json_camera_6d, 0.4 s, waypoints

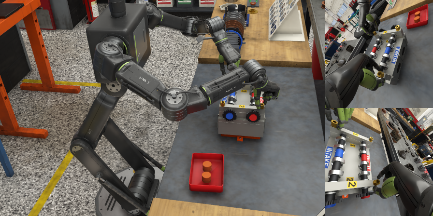R 385 -15 1478, 7 83 56, 70 -44 56, 14, tips 15 26 124, 16 68 125, 7 44 72, -10 40 64, -22 40 57. L 286 -147 1684, 7 82 57, -56 -44 70, 14, tips 16 -26 124, 15 -68 125, 7 -43 72, -10 -41 63, -21 -39 57. Base. Camera 1026, -7 -82 -57
{"right": {"position": [0.385, -0.015, 1.478], "rotation": [-0.708, -0.358, 0.609, 0.703, -0.437, 0.561], "gripper": 0.014, "thumb": [0.015, 0.026, 0.124], "index": [0.016, 0.068, 0.125], "middle": [0.007, 0.044, 0.072], "ring": [-0.010, 0.040, 0.064], "little": [-0.022, 0.040, 0.057]}, "left": {"position": [0.286, -0.147, 1.684], "rotation": [-0.822, 0.371, -0.431, -0.565, -0.436, 0.701], "gripper": 0.014, "thumb": [0.016, -0.026, 0.124], "index": [0.015, -0.068, 0.125], "middle": [0.007, -0.043, 0.072], "ring": [-0.010, -0.041, 0.063], "little": [-0.021, -0.039, 0.057]}, "base": [0.000, 0.000, 0.000]}

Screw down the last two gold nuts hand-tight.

{"right": {"position": [0.385, -0.014, 1.478], "rotation": [-0.991, 0.000, 0.133, 0.109, -0.574, 0.811], "gripper": 0.008, "thumb": [0.015, 0.029, 0.125], "index": [0.016, 0.064, 0.125], "middle": [0.006, 0.043, 0.074], "ring": [-0.009, 0.040, 0.066], "little": [-0.021, 0.039, 0.060]}, "left": {"position": [0.286, -0.147, 1.684], "rotation": [-0.291, 0.563, -0.773, -0.954, -0.112, 0.277], "gripper": 0.006, "thumb": [0.015, -0.032, 0.124], "index": [0.015, -0.062, 0.125], "middle": [0.006, -0.044, 0.074], "ring": [-0.010, -0.040, 0.066], "little": [-0.022, -0.039, 0.060]}, "base": [0.000, 0.000, 0.000]}
